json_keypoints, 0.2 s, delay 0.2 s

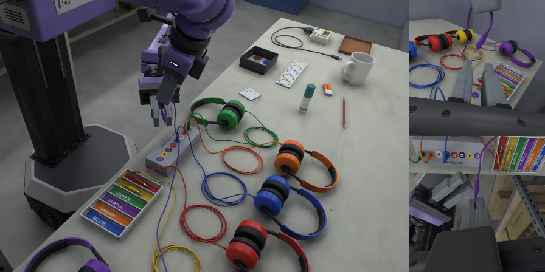R 579 -290 954, -30 -5 -95, 17 -98 0, 1. L 560 -265 871, 57 -82 -12, -82 -57 -4, 18. Camera 842 -762 1327, -26 71 -66, 91 41 9
{"right": {"points": [615.1, -283.5, 1068.5, 577.2, -279.6, 954.3, 580.9, -300.3, 954.3]}, "left": {"points": [492.0, -167.2, 884.9, 544.6, -275.7, 869.9, 575.5, -254.4, 871.5]}}

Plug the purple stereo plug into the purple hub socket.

{"right": {"points": [615.2, -283.8, 1068.6, 577.4, -280.3, 954.4, 580.9, -300.0, 954.4]}, "left": {"points": [518.6, -179.2, 874.6, 567.0, -290.6, 870.4, 597.1, -271.6, 882.6]}}
